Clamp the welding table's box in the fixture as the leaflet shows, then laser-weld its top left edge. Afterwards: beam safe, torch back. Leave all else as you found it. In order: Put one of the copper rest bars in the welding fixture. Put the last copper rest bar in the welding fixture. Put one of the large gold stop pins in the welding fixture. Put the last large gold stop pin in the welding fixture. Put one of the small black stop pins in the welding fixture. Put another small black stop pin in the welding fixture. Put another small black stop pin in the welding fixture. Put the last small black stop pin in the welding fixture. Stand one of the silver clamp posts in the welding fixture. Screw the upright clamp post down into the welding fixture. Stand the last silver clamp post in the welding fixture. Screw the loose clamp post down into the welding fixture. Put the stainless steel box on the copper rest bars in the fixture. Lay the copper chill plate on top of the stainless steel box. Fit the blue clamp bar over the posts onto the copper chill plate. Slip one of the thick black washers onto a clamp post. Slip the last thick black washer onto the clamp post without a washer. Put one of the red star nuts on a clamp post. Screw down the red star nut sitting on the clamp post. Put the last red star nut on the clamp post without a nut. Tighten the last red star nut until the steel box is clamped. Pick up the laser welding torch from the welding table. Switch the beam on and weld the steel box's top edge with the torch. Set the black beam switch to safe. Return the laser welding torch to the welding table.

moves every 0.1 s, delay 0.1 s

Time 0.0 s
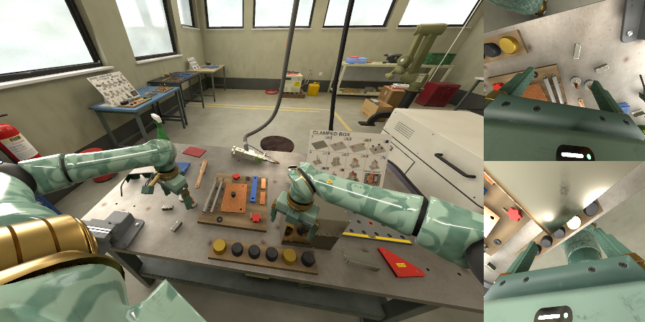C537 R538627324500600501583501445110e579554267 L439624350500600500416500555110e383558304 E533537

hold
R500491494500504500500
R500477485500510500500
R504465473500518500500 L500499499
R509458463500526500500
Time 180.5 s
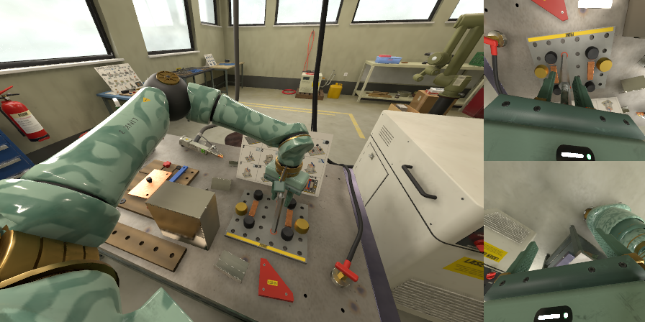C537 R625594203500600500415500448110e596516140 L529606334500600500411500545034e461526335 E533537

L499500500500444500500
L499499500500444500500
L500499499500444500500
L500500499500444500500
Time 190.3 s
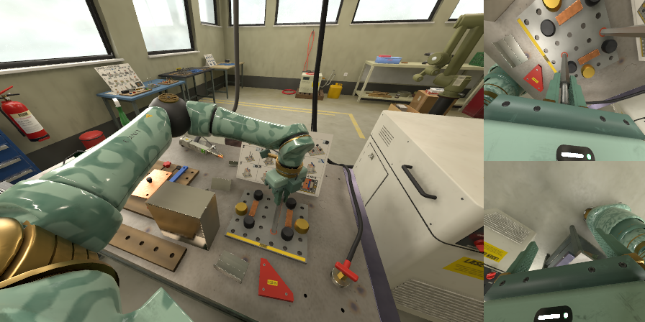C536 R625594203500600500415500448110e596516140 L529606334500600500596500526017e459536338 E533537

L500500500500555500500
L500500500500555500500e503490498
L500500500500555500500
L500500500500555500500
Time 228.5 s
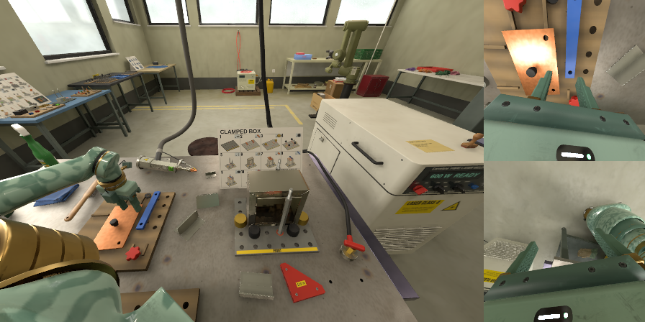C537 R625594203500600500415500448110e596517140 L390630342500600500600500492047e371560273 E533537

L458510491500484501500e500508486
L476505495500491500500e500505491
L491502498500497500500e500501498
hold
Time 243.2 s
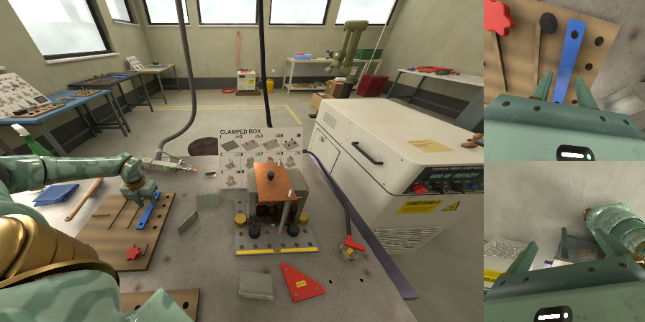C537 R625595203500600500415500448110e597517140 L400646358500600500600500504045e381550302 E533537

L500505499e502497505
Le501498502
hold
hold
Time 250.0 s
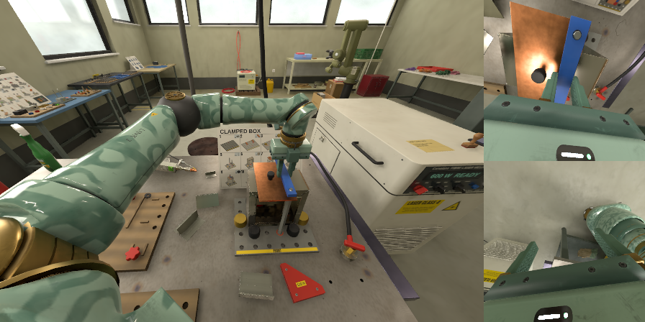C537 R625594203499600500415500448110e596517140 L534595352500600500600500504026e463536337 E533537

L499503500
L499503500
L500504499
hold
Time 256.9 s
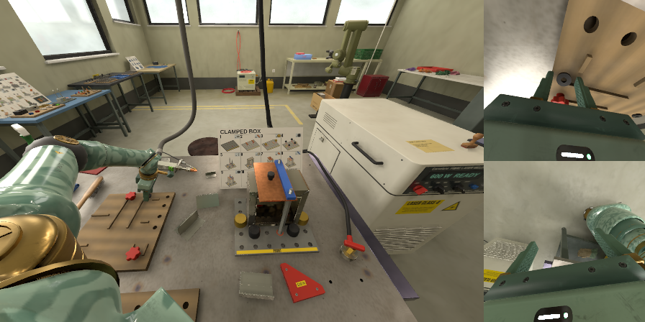C536 R625595203500600500415500448110e597517140 L389649377468595496511500401042e398554322 E533537

L500500500500500500478
hold
hold
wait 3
L500494500
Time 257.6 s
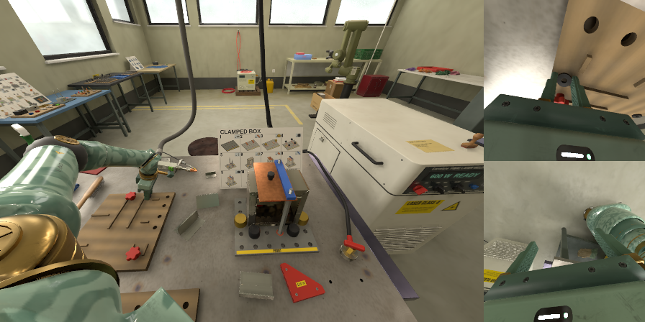C536 R625595203500600500415500448110e597517140 L389649377468595496511500401027e399554322 E533537

L502487500
L515480499501500498500
L531475499501500497500
L546473499500501496500
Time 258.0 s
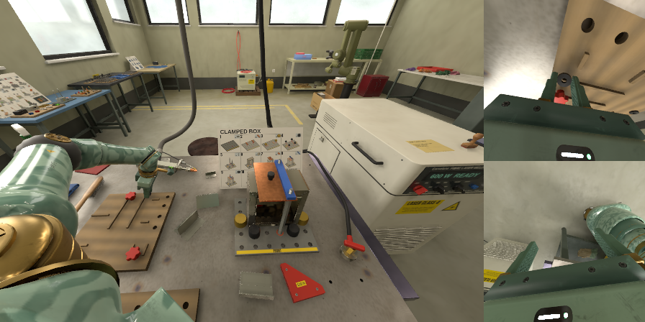C537 R625595203500600500415500448110e597517140 L393643377470595497511501401027e395550320 E533537

L556473499500501495500
L561473499500501495500
L560473498500501495500
L560472497500501496500
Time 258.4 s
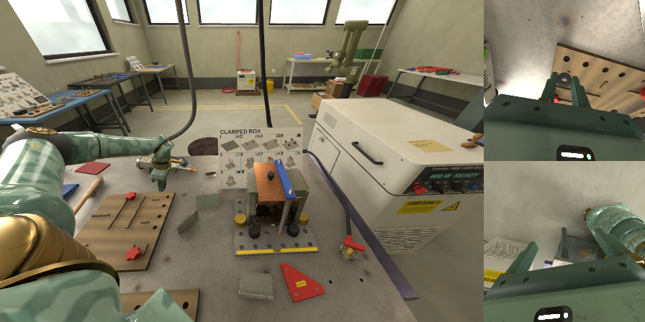C536 R625595203500600500415500448110e597517140 L416632377476597498509501400027e397547321 E533537

L560471497500500496500
L560471498499500497500
L560471498499501497500
L559471497500501497500
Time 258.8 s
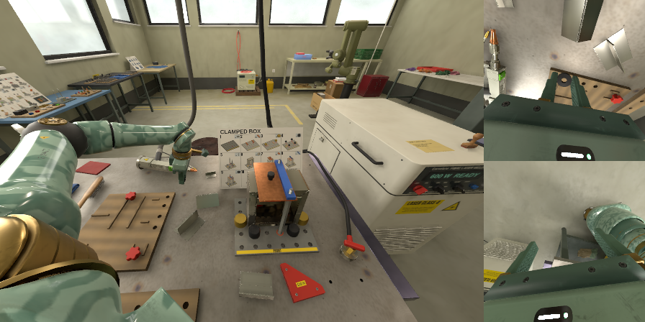C536 R625595203500600500415500448110e597517140 L442619376481598498509500400027e406544328 E533537

L559470497500500497500
L558471497500500497500
L558471498500501497500
L559471498500501497500
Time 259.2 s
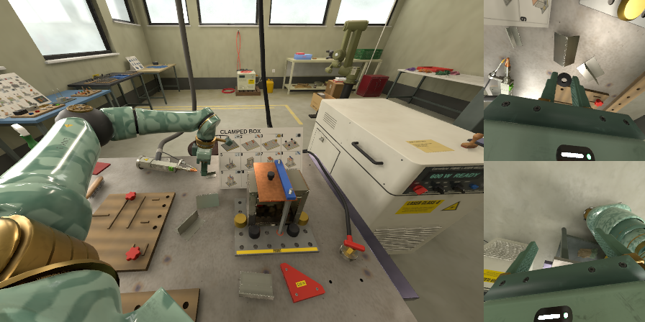C537 R625595203500600500415500448110e597517140 L466607374485599499508500400027e419539334 E533537

L559471498
L559471497501500497500
L559472497501501497500
L560474497501501496500
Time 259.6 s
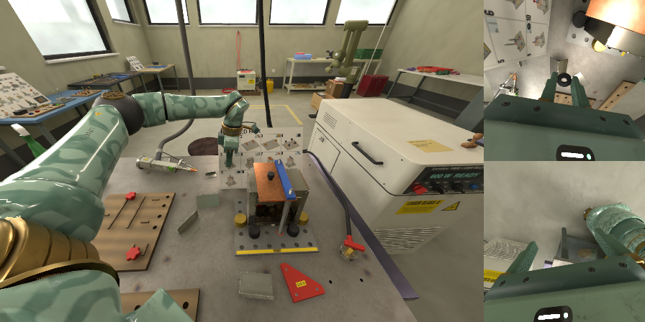C537 R625595203500600500415500448110e596517140 L491595373488599499507500400027e438534338 E533537

L561475497501501496500
L561479496500501495500
L560484496500501494500
L548500496501501494500
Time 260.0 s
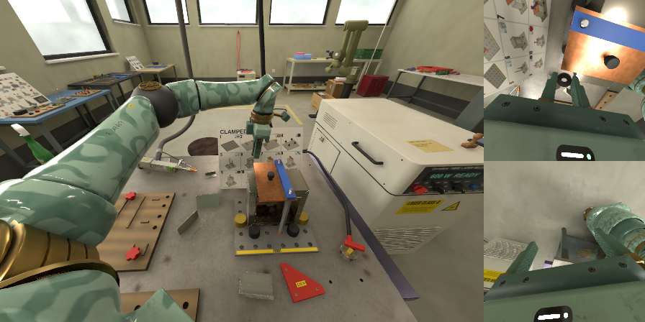C536 R625595203500600500415500448110e596517140 L517585372494600499506499400027e460531337 E533537

L533513497501501494500
L515514499501501496500
L503506501
hold
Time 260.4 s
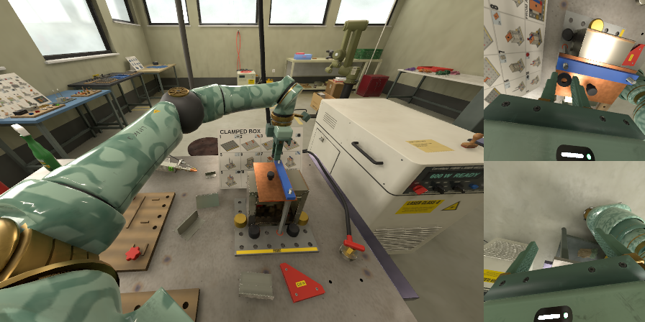C537 R625595203500600500415500448110e596517140 L530588371500600500504500400027e466534336 E533537

L499500500
hold
hold
hold
hold
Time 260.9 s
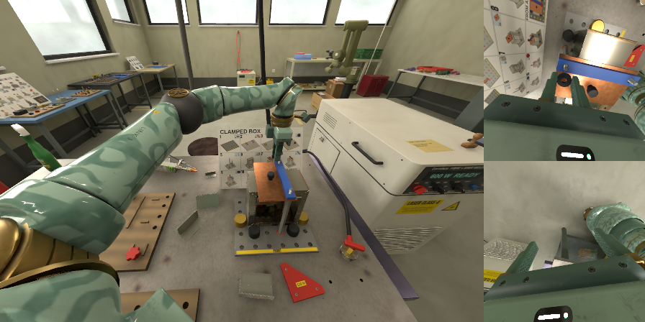C536 R625595203500600500415500448110e597517140 L529589371500600500504500400027e466534336 E533537

L499500500
L498500500
hold
hold
hold
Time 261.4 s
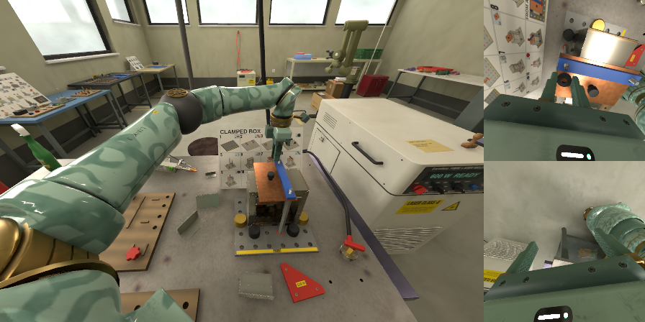C536 R625595203500600500415500448110e596517140 L529589371500600500504500400027e465534336 E533537

hold
L502500499
L504500499
L506501500
L506501500
L506501500
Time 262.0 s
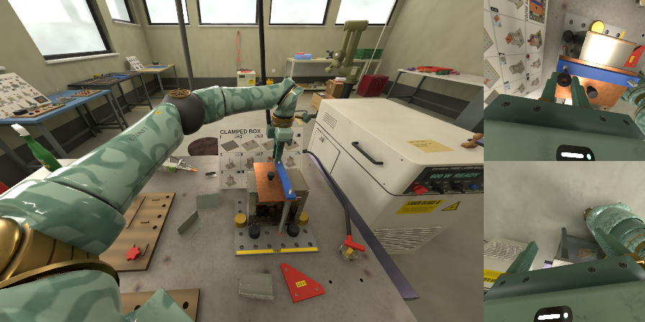C536 R625595203500600500415500448110e597517140 L531589371500600500504500400027e468534336 E533537

L505500500
L505501500
L504501500
L502502500
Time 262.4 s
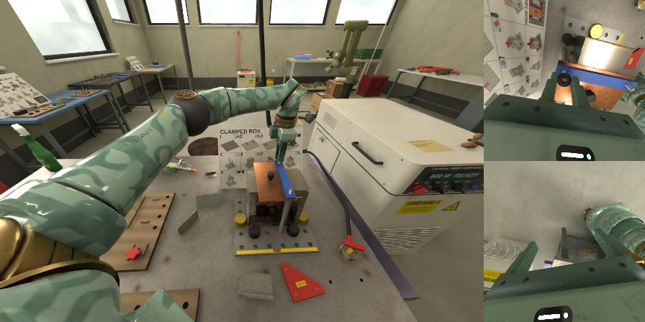C536 R625595203500600500415500448110e597517140 L533590371500600500504500400027e471535335 E533537

L500502500
L499503499
L499503499
L499503500
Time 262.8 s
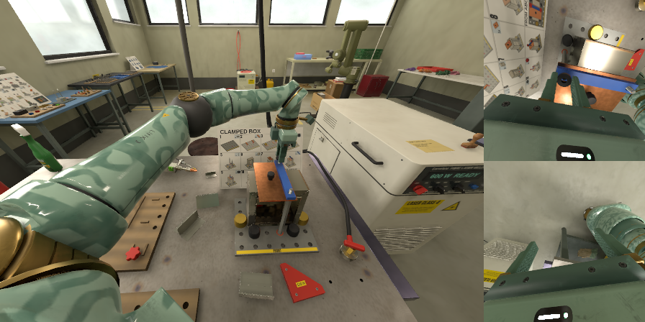C537 R625595203500600500415500448110e597517140 L534591371500600500504500400027e471536335 E533537

L500503500
L500505500
L500506500
L499505500
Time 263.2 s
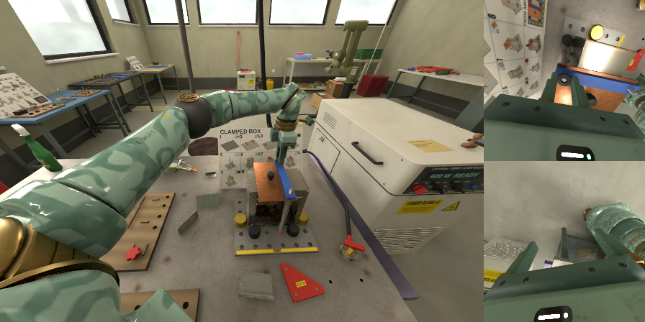C537 R625595203499600500415500448110e596517140 L534593371500600500504500400026e471537335 E533537

L499505499
L499505500
L499505500
L500499500
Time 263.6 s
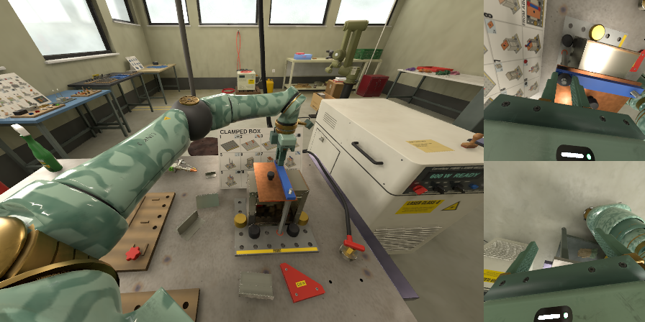C536 R625595203500600500415500448110e596517140 L534595371500600500504500400026e471538335 E533537

L499499500
hold
hold
hold
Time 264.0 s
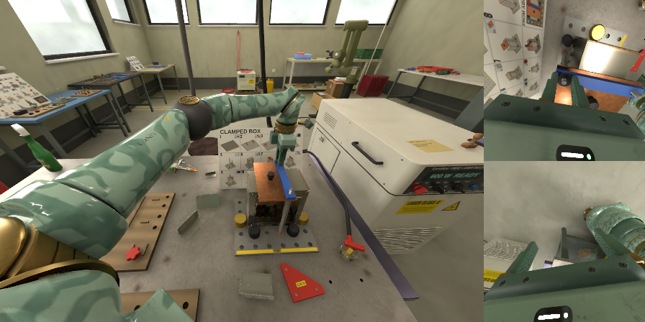C536 R625595203499600500415500448110e596517140 L534594371500600500504500400026e471537335 E533537

hold
L499499500500500500511
L499498500
hold
L500498499
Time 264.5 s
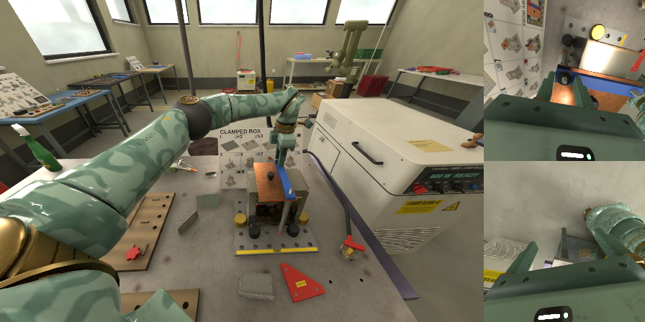C537 R625595203500600500415500448110e597517140 L533594371500600500504500400037e471537335 E533537

L500490499
L497481500500500500506
L481476502
L462478503500499500500
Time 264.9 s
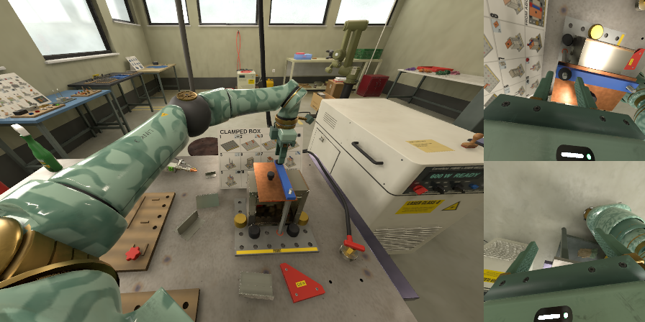C536 R625595203499600500415499448110e596517140 L530588371500600500504500400043e467533336 E533537

L445489498
L437503490499498500500
L435513484
L438517481
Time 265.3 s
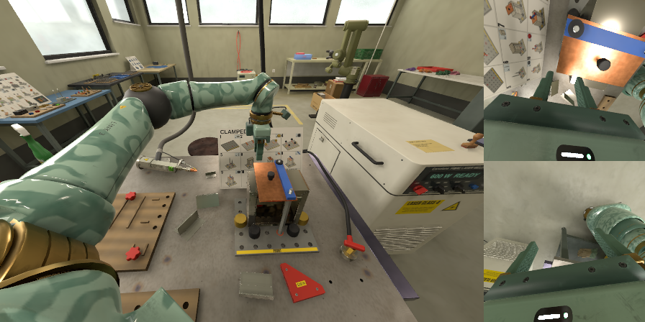C537 R625595203499600500415500448110e597517140 L507587368501600501506501400043e441533338 E533537

L439520479499499501500
L439522478
L439524477
L441524476500499500500
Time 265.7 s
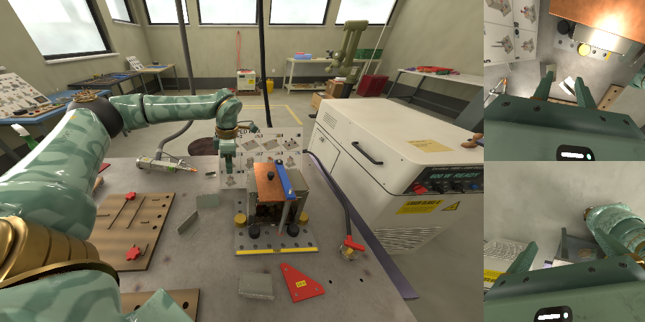C537 R625595203499600500415500448110e597517140 L481596360500600501507501400043e414538332 E533537

L441525475
L441526475499499501500
L442525474
L442525474
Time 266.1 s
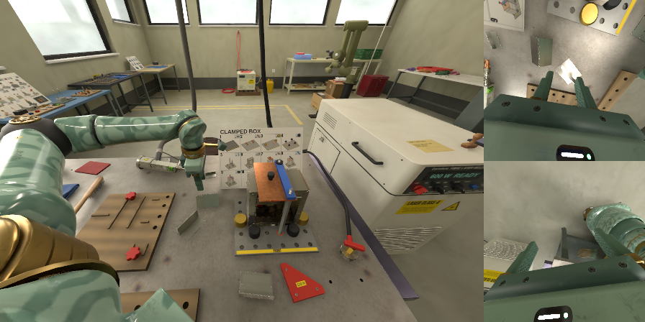C537 R625595203499600500415500448110e597517140 L457607349500600501509501400043e392544317 E533537

L443524474500499500500
L442525473
L442523473499499500500e468508445
L443522474499499501500e473506442
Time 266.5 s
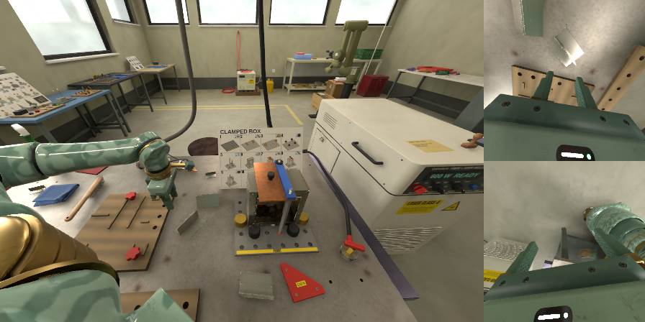C536 R625595203499600500415500448110e597517140 L432617339501600501510500400043e376548295 E533537

L443522473e480502444
L442521472500499501500e485500443
L443519471500498500500e490499444
L443519471e494496447
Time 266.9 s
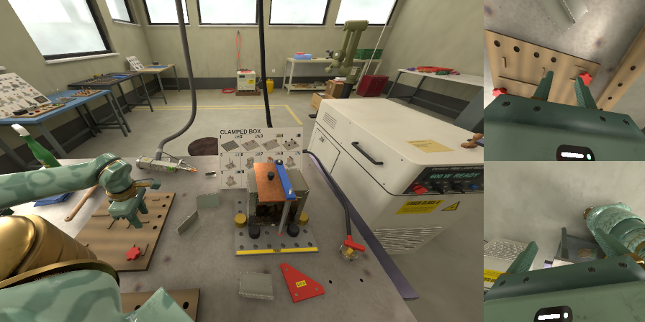C536 R625595203500600500415500448110e597517140 L408627327501600500511500401043e369549270 E533537

L443518471e498495452
L442517470500499501500e501495456
L442516469e503496460
L444515469499499501500e504494470
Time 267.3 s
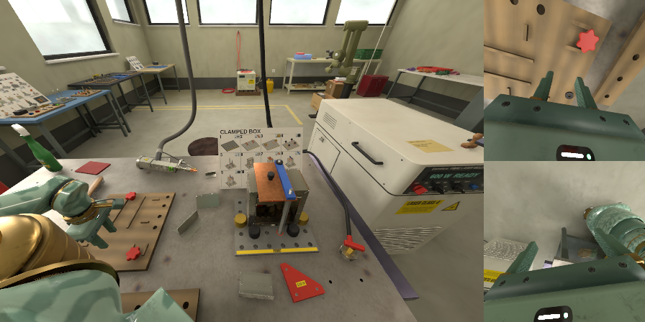C536 R625595203500600500415500448110e597517140 L384634315500600501512501401043e369547251 E533537

L452513472499499500500e503486483
L462509479500499500500e501481494
L477504488e500484500
L491501495e500491503
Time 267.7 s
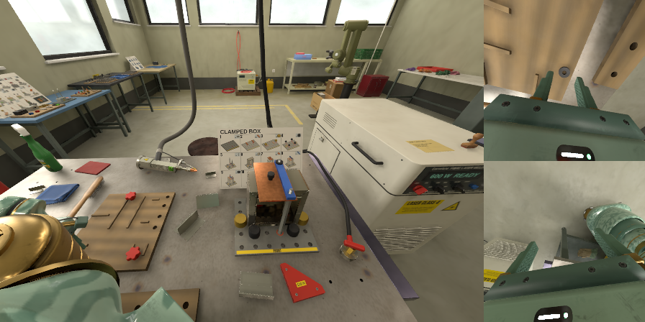C536 R625595203500600500415500448110e597517140 L368639306501600500514500401043e370542247 E533537

Le500496503
hold
hold
hold
hold
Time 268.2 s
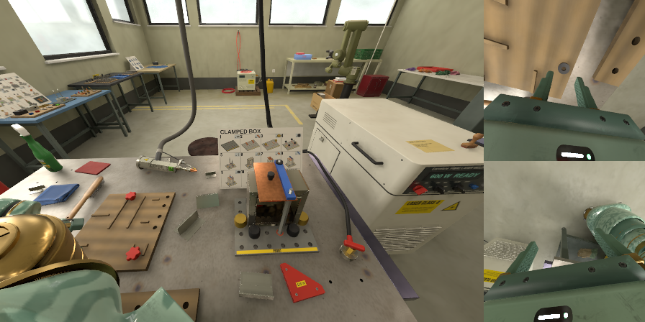C536 R625595203500600500415500448110e597517140 L367638305500600500514500401043e370540247 E533537

hold
L501500501
hold
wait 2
L501512500
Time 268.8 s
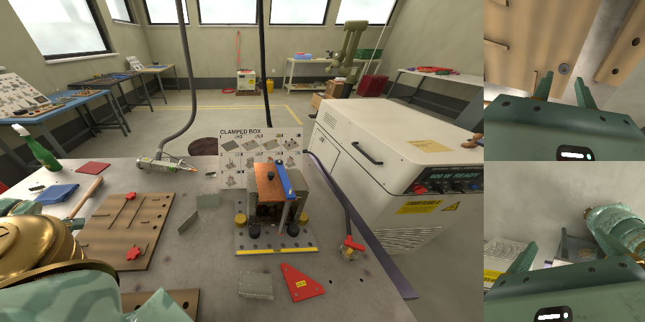C536 R625595203500600500415500448110e597517140 L368638305500600500514500401043e370540247 E533537

L501524501
L501528502
L500525501e499517507
L500515500500500501500
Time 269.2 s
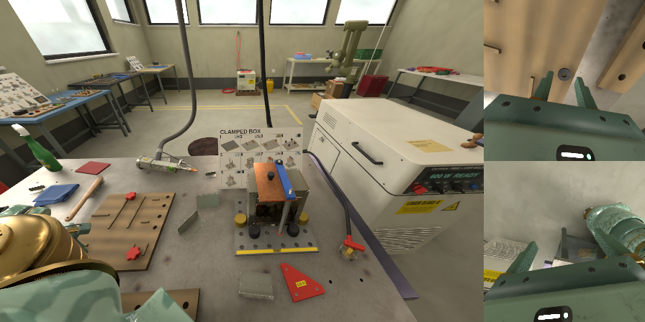C537 R625595203500600500415500448110e597517140 L368648306501600500514500401043e369547251 E533537

hold
hold
L500501500
L500501500500500500478
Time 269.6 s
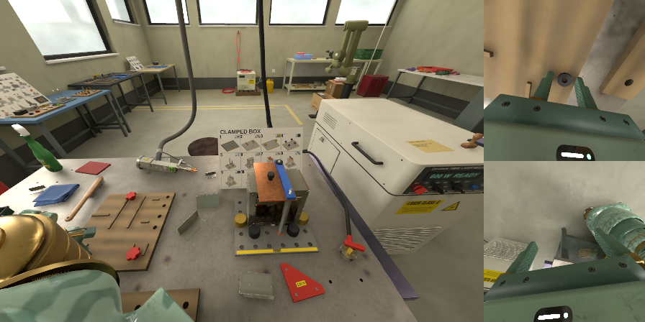C536 R625595203500600500415500448110e597517140 L368650306500600500514500401042e369548252 E533537

hold
hold
hold
hold
L500501500500500500493
L500501500500500500504
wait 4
L500495500
L502489501
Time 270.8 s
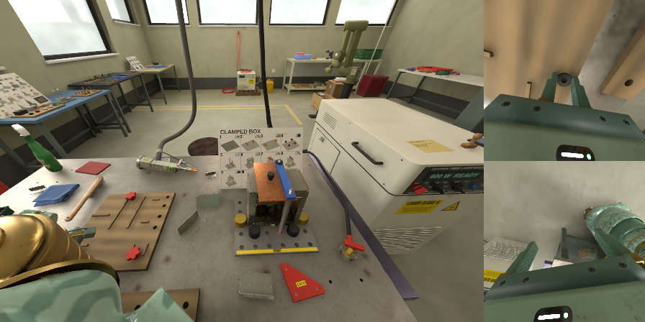C536 R625595203500600500415500448110e597517140 L368650306500600500514500401027e369547252 E533537

L514483508500501500500
L529480516500502500500e499492508
L543481521500504500500e499496517
L552482523500505500500e499499524
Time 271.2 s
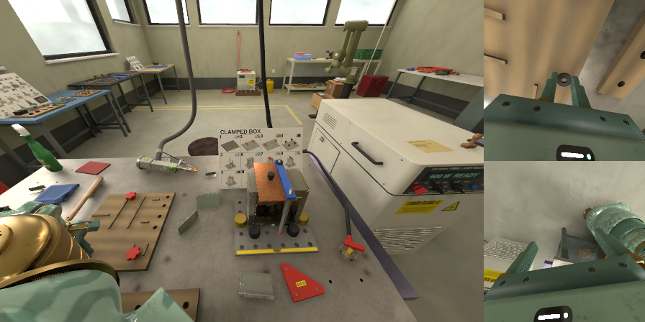C536 R625595203500600500415500448110e597517140 L376643310499600500512500401027e369544255 E533537

L558481522500505499500e499499527
L559480519500504499500e500500530
L559478516500504499500e502502533
L559477513500504499500e503505533
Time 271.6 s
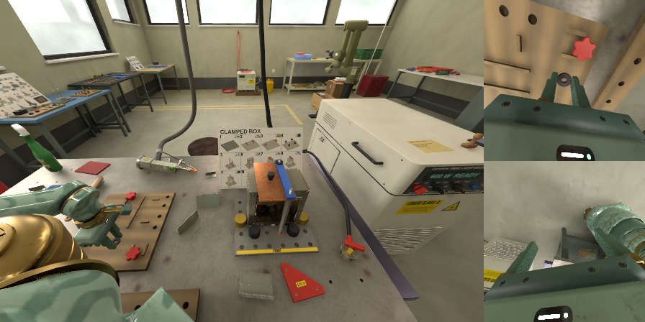C536 R625595203500600500415500448110e597517140 L400635319499600500505500400027e369543267 E533537

L559476512500503499500
L558476511500503500500
L559475509500503500500
L559475508500503499500
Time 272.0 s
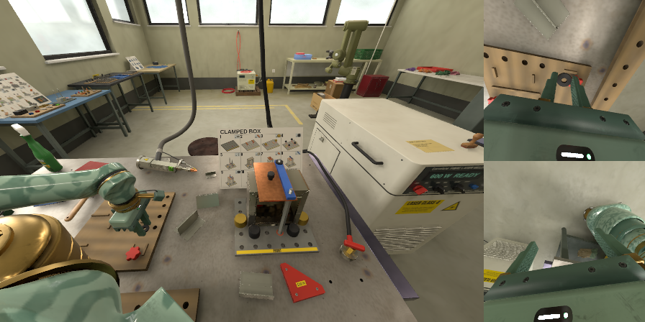C536 R625595203500600500415500448110e597517140 L425624324499600500500500400027e372545285 E533537

L559474507500503499500
L559473506500503500500
L559473506500503500500
L558473505500503499500
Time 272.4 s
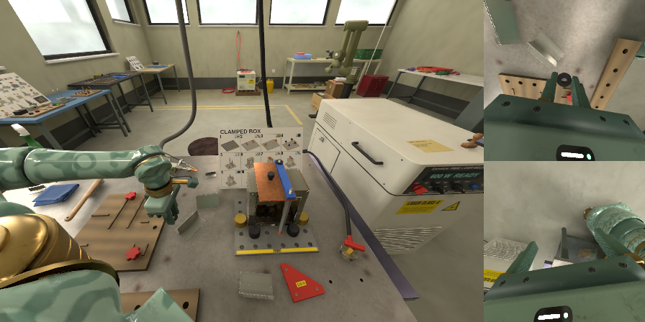C536 R625595203500600500415500448110e597517140 L450613327499600500496500400027e385546308 E533537

L558473504500503499500e546493549
L558473504
L559473505500502500500
L559474504499503500500
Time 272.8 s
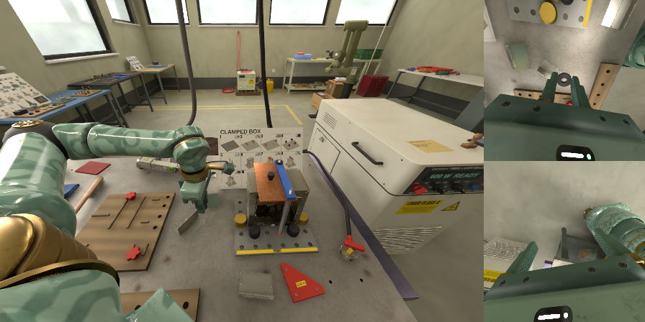C536 R625595203500600500415500448110e597517140 L475602329499600500493500400027e406543328 E533537

L560474505500503499500
L559475505500503499500
L560477505500503499500
L560479505501504499500
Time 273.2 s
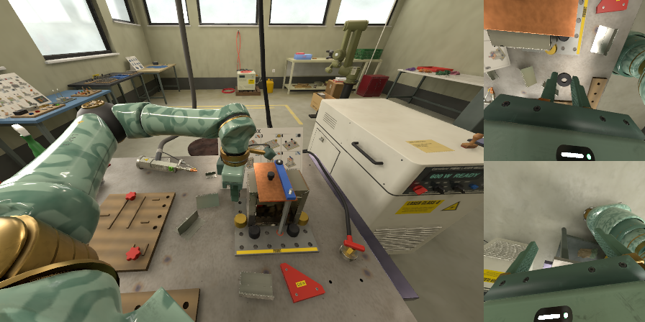C536 R625595203500600500415500448110e597517140 L500591331499600499488499401027e432538337 E533537

L561482506501505499500
L559487507501505499500
L546502508500505499500
L531514507500504499500
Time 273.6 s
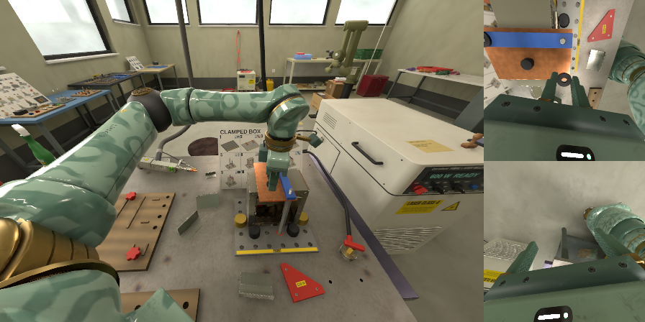C536 R625595203500600500415500448110e597517140 L525585333499600500482500402027e455534338 E533537

L514514505
L503506503501501499500
L499502501
hold
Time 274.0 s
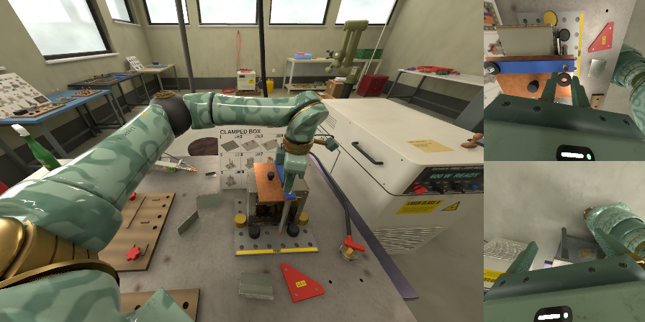C537 R625595203500600500415500448110e597517140 L531589334500600500479500402027e459536338 E533537

hold
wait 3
L499499500
hold
hold
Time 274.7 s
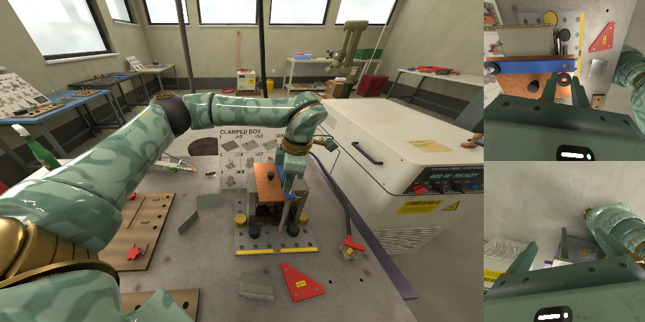C536 R625595203500600500415500448110e597517140 L531589334500600500479500402027e459536338 E533537

L499500500
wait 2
L501499499
L503500499
L505500499
L506501499
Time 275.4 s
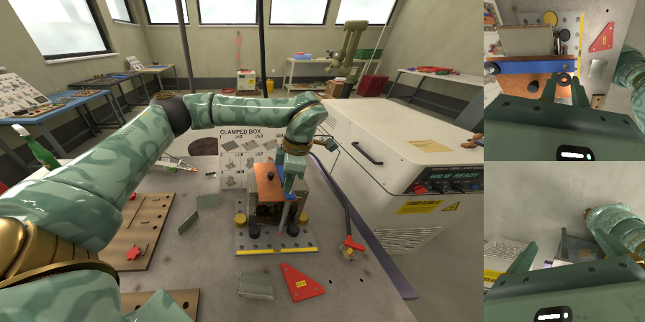C536 R625595203500600500415500448110e597517140 L532589334500600500479500402027e460536338 E533537

L506501498
L505501498
L505500499
L505500499
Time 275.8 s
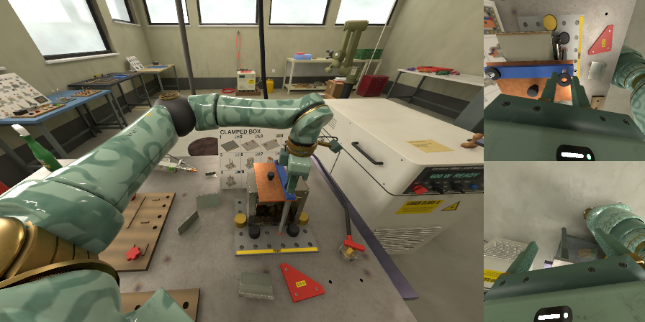C536 R625595203500600500415500448110e597517140 L534590334500600500479500402027e462536337 E533537

L503501499
L501502499
L499503500
L499503500
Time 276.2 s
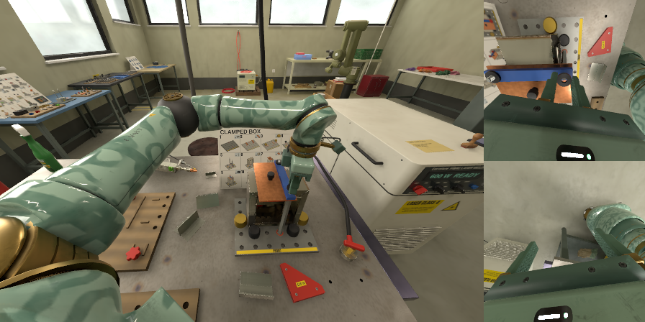C536 R625595203500600500415500448110e597517140 L535591334500600500479500402027e463537337 E533537

L499503500
hold
L499503500
L500505500
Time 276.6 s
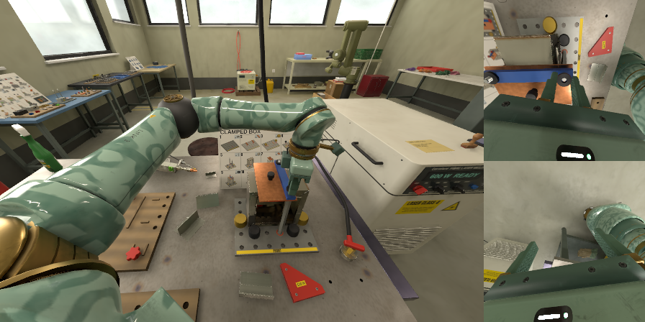C536 R625595203500600500415500448110e597517140 L535592334500600500479500402027e463537337 E533537

L500506500
L499505500
L499505499
L499505499
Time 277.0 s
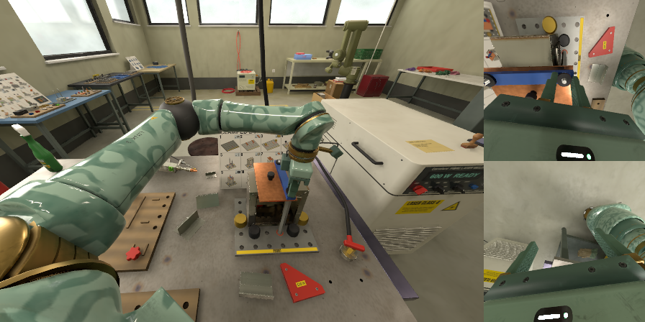C536 R625595203499600500415500448110e597517140 L535594334500600500479500402027e463539337 E533537

L500504500
L500500500
hold
hold
hold
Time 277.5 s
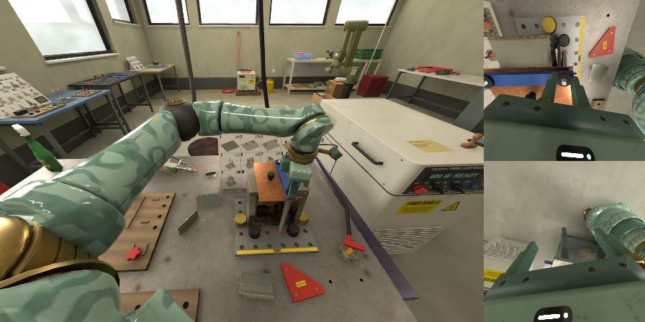C536 R625595203500600500415500448110e597517140 L535595334500600500479500402027e463539337 E533537

hold
hold
L499499500500500500510
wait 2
L500497499
